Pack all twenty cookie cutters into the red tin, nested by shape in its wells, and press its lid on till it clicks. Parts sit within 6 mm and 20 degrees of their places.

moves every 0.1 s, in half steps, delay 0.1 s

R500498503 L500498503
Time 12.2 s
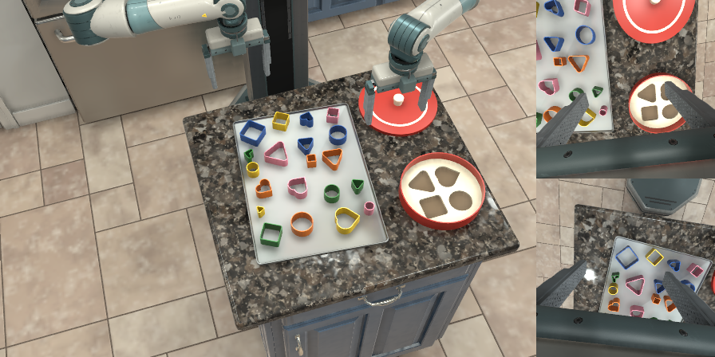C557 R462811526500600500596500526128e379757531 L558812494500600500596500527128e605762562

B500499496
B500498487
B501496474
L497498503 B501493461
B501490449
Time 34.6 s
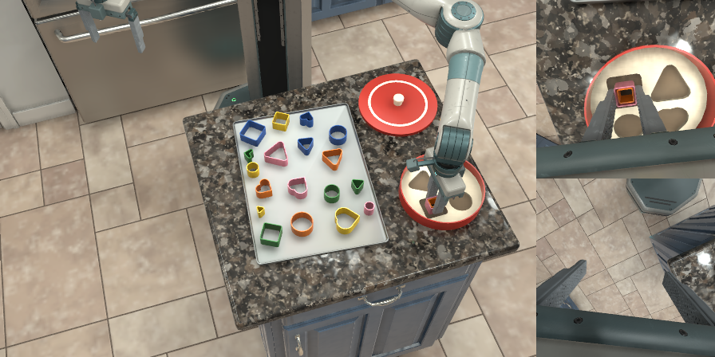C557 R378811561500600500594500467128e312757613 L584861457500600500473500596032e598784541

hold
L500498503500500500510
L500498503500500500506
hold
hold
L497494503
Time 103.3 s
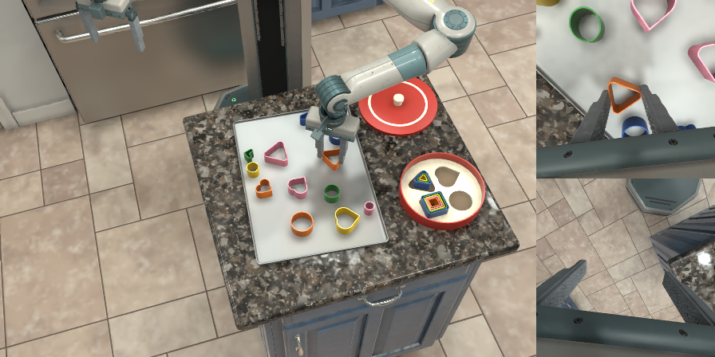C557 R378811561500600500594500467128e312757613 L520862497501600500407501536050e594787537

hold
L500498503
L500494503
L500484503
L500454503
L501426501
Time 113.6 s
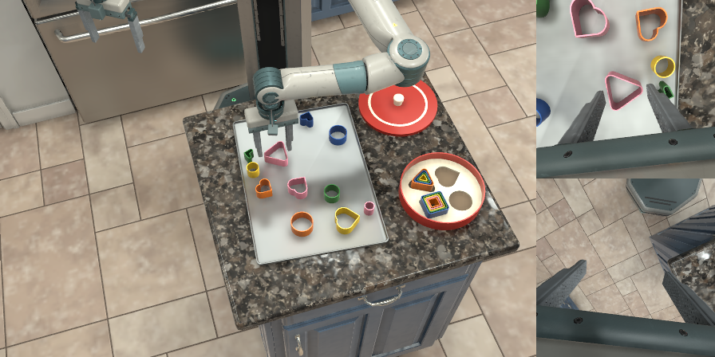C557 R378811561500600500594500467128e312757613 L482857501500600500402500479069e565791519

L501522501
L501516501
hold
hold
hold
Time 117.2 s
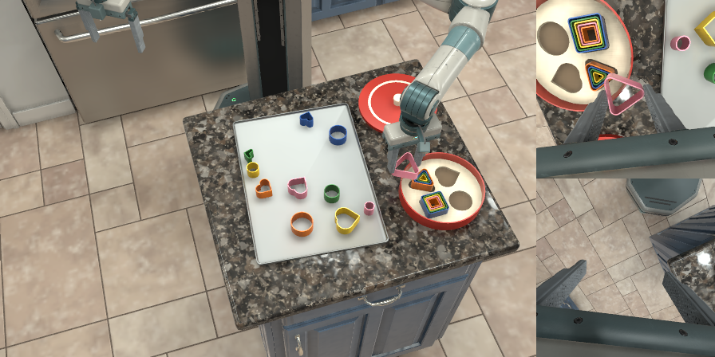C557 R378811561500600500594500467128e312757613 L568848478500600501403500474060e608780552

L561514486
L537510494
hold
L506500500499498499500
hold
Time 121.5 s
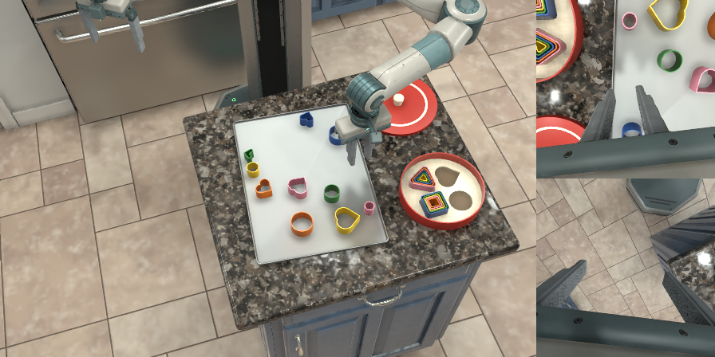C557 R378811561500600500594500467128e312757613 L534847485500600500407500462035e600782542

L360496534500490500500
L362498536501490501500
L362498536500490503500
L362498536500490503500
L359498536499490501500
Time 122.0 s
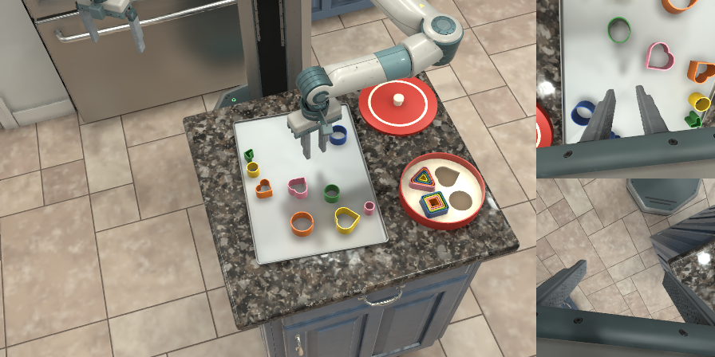C557 R378811561500600500594500467128e312758613 L506847492500600500411500455035e584784529

L359498536500490500500
L359506536500488500500e383512445
L363516534500488500500
L377528531500490500500
L397538528500492500500
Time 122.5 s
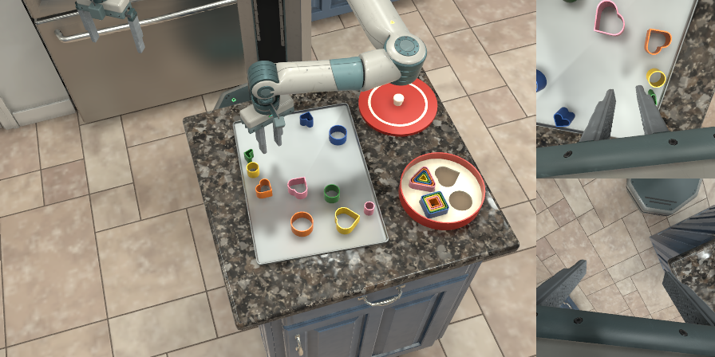C557 R378811561500600500594500467128e312757613 L477849499501600500414501448035e562787517

L424538521500494503500
L448532516500496503500
L472520509
hold
hold
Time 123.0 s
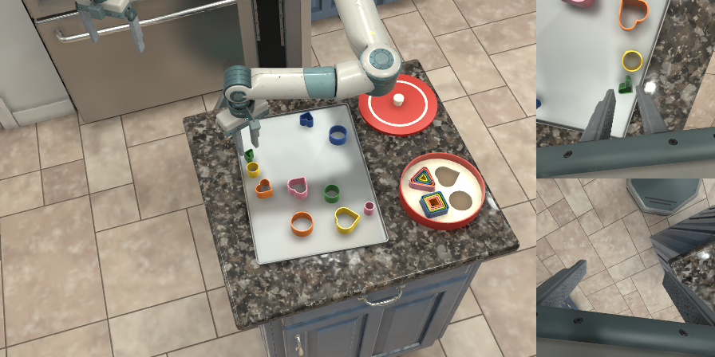C557 R378811561500600500594500467128e312757613 L463855502500600500416500445035e548792513

hold
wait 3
L504500501
L506500500
hold
hold
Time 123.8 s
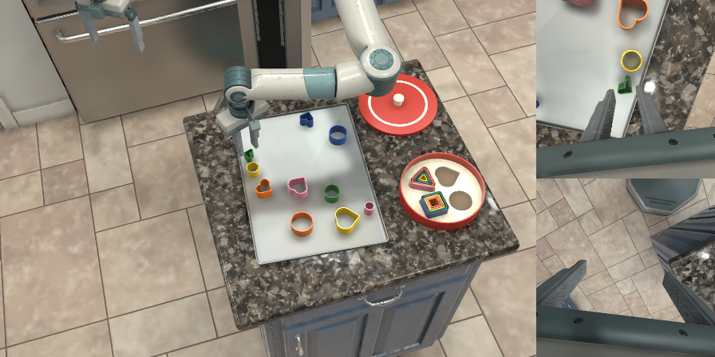C557 R378811561500600500594500467128e312757613 L463856502500600500416500445035e548793513

hold
hold
L503508503500498500500
L503516503
L503526503
L501528501
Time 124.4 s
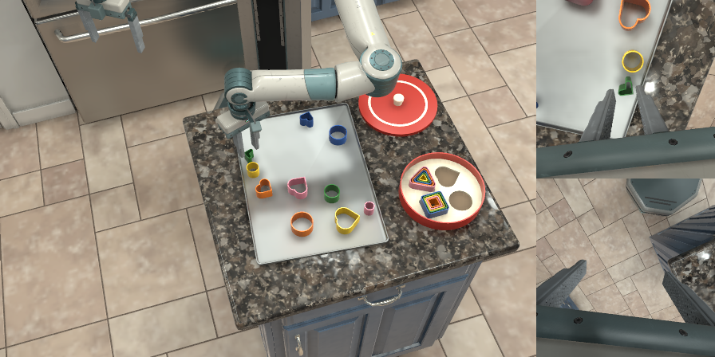C557 R378811561500600500594500467128e312757613 L464858502500600501417500445035e548793514

L501524501
L501516501500500500490
L501508501
L500504503
L500502503499500501497
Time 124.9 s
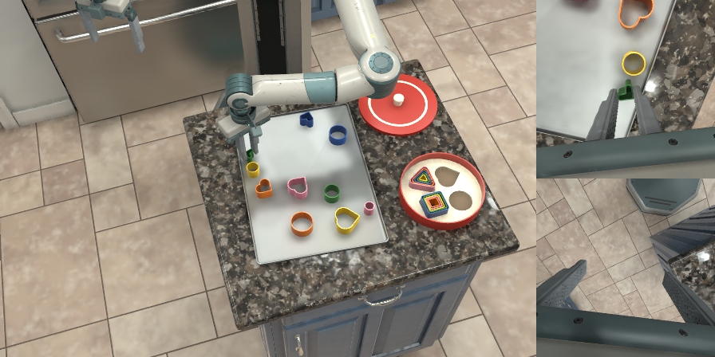C557 R378811561500600500594500467128e312757613 L464862502500600501417500445025e548796514

L500502503500500500494
hold
L501500501500500500500
L501496501
L501486501
L501456501
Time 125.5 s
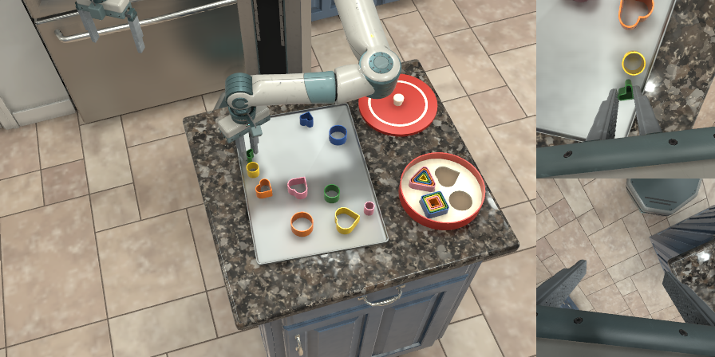C557 R378811561500600500594500467128e312757613 L464862502500600500417500445025e548796514

L504426501500502500500
L514424500500512500500
L530438498500526500500
L556460494500544500500
L580474489500558500500
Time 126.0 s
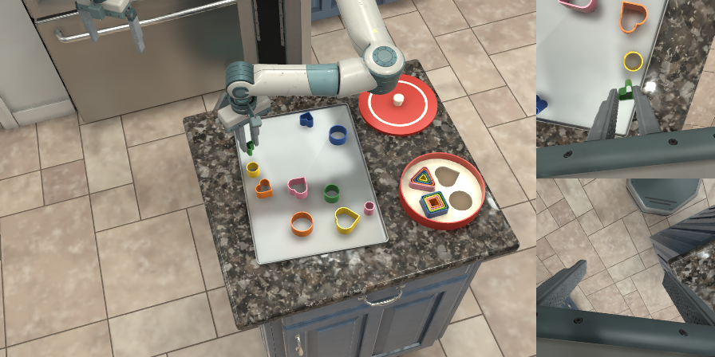C557 R378811561500600500594500467128e312757613 L466851501500600500414500450025e550790514

L606484483500568500500e589478528
L623490480500572500500e602480538
L631494480500572500500e608484547
L636496481500572500500e605486552
L637498480500572500500e601486557
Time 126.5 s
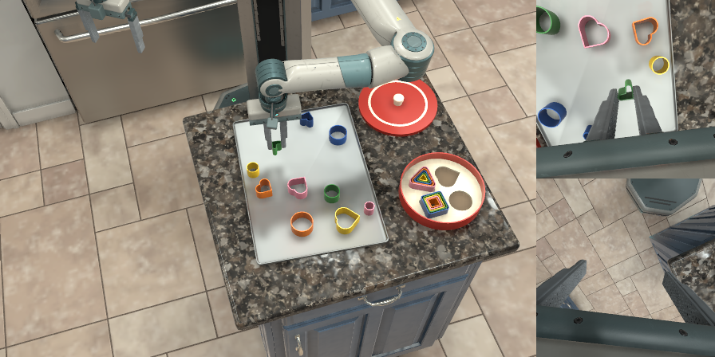C557 R378811561500600500594500467128e312757613 L486847498500600500400500493025e569786520

L635498478499574499500
L635498478499574499500
L635498478499574499500
L634498480501574499500
L634498480501574499500
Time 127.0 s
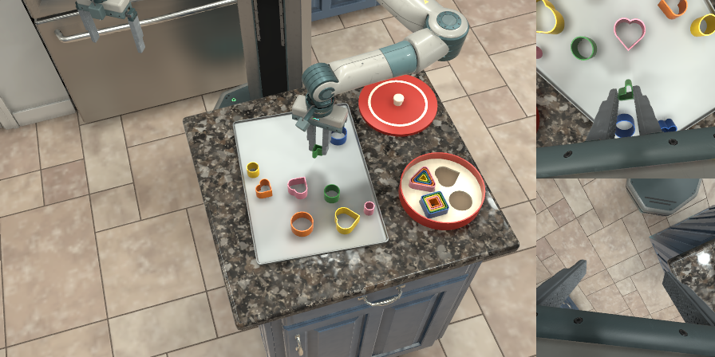C557 R378811561500600500594500467128e312757613 L511847493500600500408500539025e590783533

L634498480500574500500
L635498478499574499500
L637498480499574499500
L637496480499574499500
L634498480499574499500
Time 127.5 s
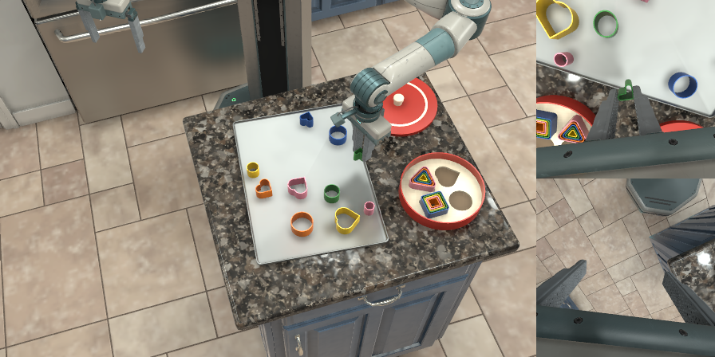C557 R378811561500600500594500467128e312757613 L539847489500600500440499580025e604781547

L634498480499574499500
L634498480499574499500
L634498480499574499500
L634500480499574499500
L631504480499574499500
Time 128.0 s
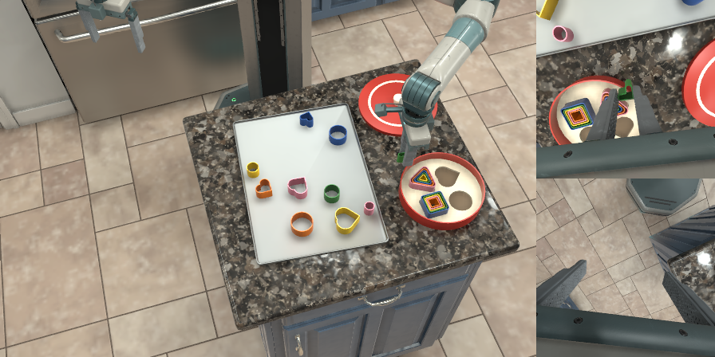C557 R378811561500600500594500467128e312757613 L567847484500600500489500599025e612779558

L619510481499570499500
L602514484499564499500
L575516489500550497500
L549514495500536497500
L527508498500522497500
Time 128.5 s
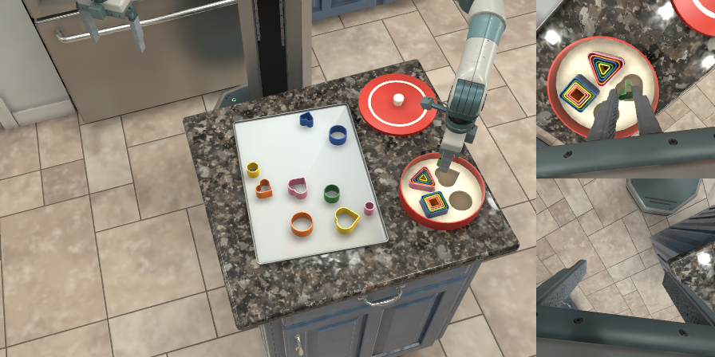C557 R379811561500600500594500467128e312757613 L594850480500600500540500591025e615778562

hold
hold
hold
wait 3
L497496503499500501500
L496496504
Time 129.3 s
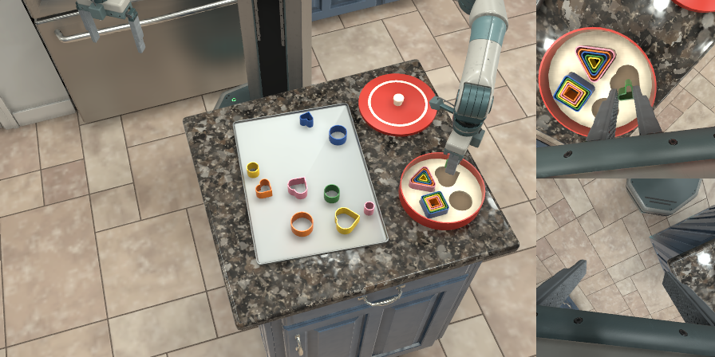C557 R378811561500600500594500467128e312757613 L597851479501600500549499587025e615778562

hold
L497496503
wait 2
L497506503
L497516503500502500500
L497528503
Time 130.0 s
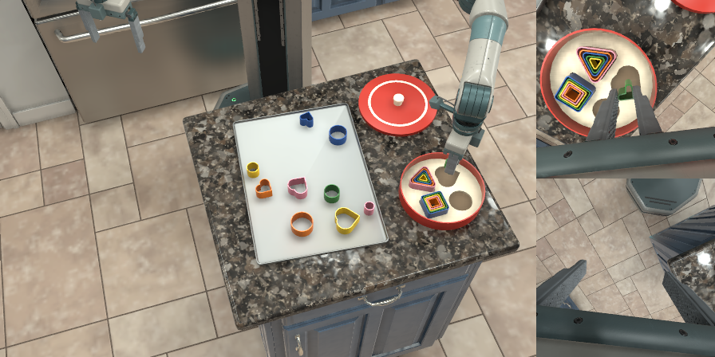C557 R378811561500600500594500467128e312757613 L597851479500600500549500587025e615778562

L497534503
L499538501
L499536501e496502490
L500530503
L499520504
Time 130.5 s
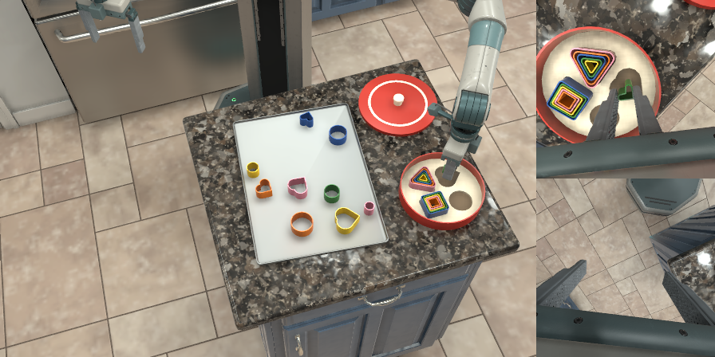C557 R378811561500600500594500467128e312757613 L597859479500600500550500587025e615780562

L499512504
hold
hold
hold
L499500501500500500510
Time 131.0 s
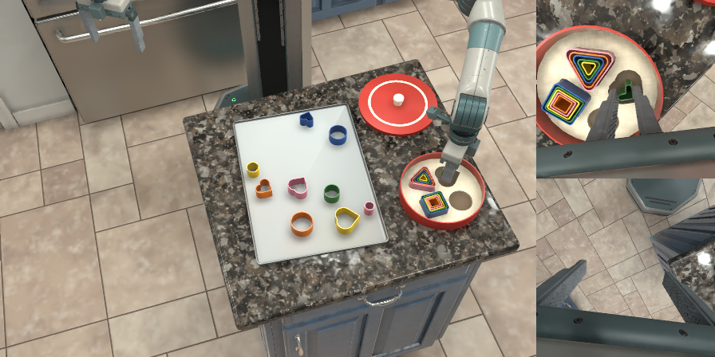C557 R378811561500600500594500467128e312757613 L597861479500600500550500587025e615779562

L499500501500500500506
hold
L499492504
L499484504
L499460504
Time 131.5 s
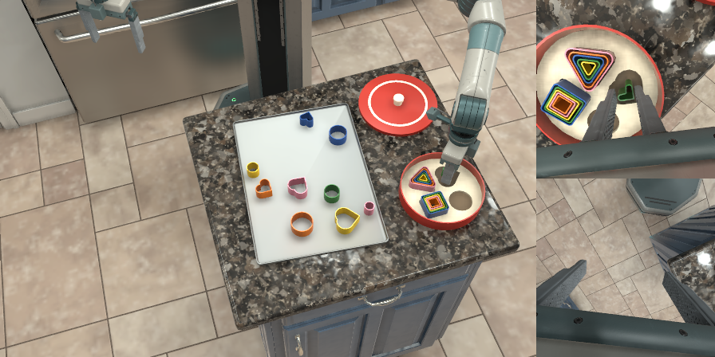C557 R378811561500600500594500467128e312757613 L597862479500600500550500587031e614780561

L497436503
L487430510500494500500
L473436516500488500512
L450454532500480500500
L427466543500472500500
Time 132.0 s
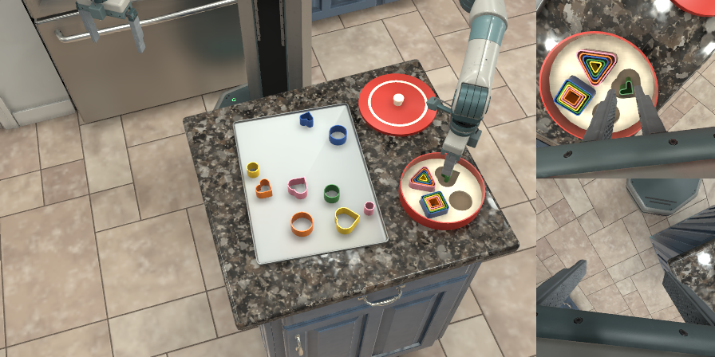C557 R378811561500600500594500467128e312757613 L596853480500600500548500588031e615778563

L403478556501468501500
L388486564501466501500
L379492570501466501500
L377496572501466501500
L375498574501466501500
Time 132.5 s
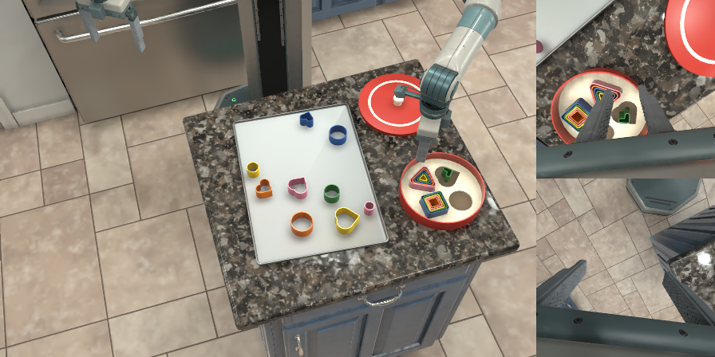C557 R378811561500600500594500467128e312757613 L579847489500600499530500595043e617777565

L375498574501464501500
L375498574501464501500
L375498574501464501500e475506456
L375498574501466501500
L374498572501466501500
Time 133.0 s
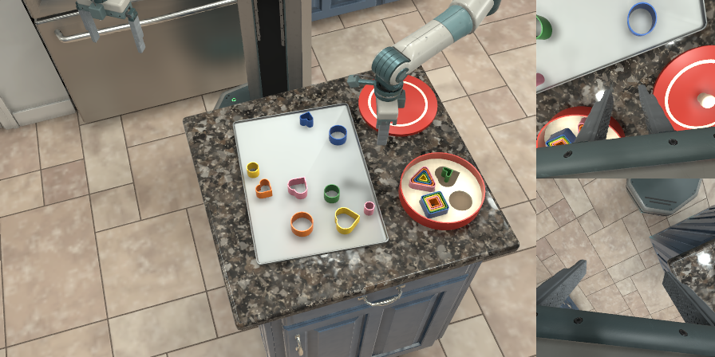C557 R378811561500600500594500467128e312757613 L553847503501600499505501600043e614778561

L377498572501466501500
L377500572501466501500
L377506572501466501500
L378516571501466501500e425524416
L389528565501466501500e421526420
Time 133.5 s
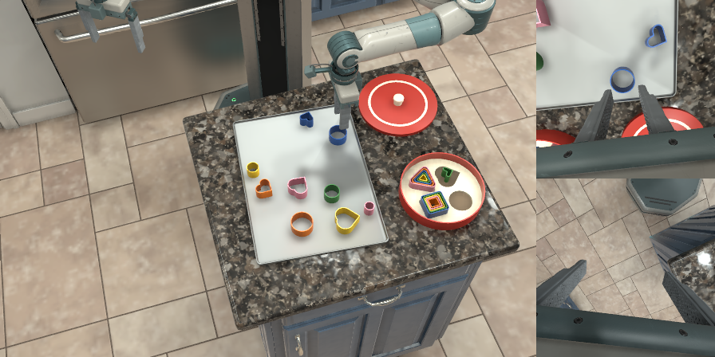C557 R378811561500600500594500467128e312757613 L525847519501600500478501598043e605781548

L406536556501470501500
L430538543501476501500
L454534530501484501500
L475522517
L489510509499496501500
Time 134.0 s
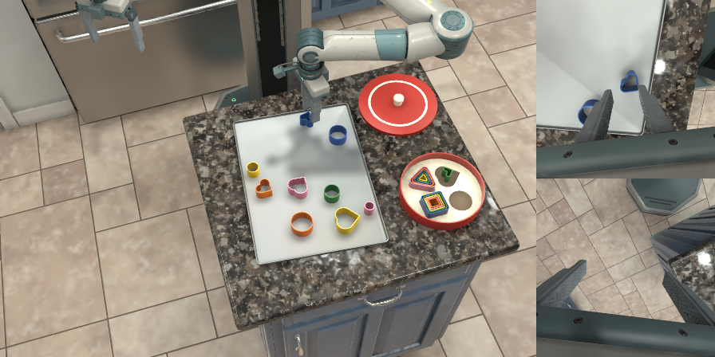C557 R378811561500600500594500467128e312757613 L508854529501600500460500592043e591787535

hold
hold
L500498503
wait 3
L501500501
hold
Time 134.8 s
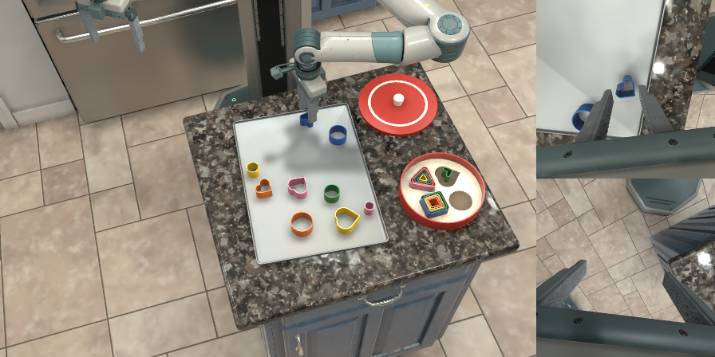C557 R378811561500600500594500467128e312757613 L506856530500600500458500591043e590788534

hold
L501498501
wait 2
L503508503
L503516503
L503526503
L503528503500498500500
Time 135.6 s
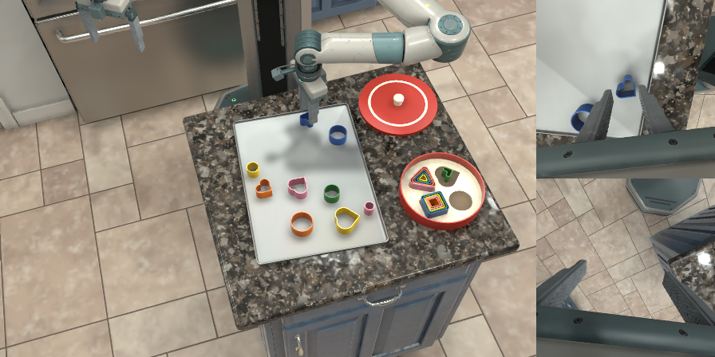C557 R378811561500600500594500467128e312757613 L506858530500600500458500591043e591788535

L501524504
L500516503
L499508501500500500500
hold
hold
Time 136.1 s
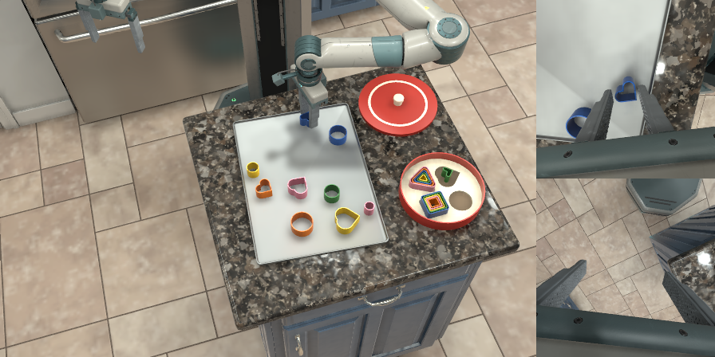C557 R378811561500600500594500467128e312757613 L506862530500600500457500590043e591791535

L500498503500500500490
hold
L500500503
L501500501500500500497
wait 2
L500500503500500500496
L500500503500500500504
hold
L500496503
L500492503
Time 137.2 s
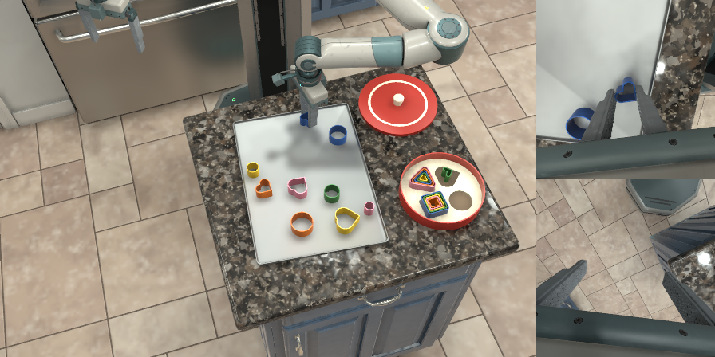C557 R378811561500600500594500467128e312757613 L506862530500600500457500590033e591791535

L499470501
L500438500
L506422497500504500500
L518430493500508500500
L539450482500516500500
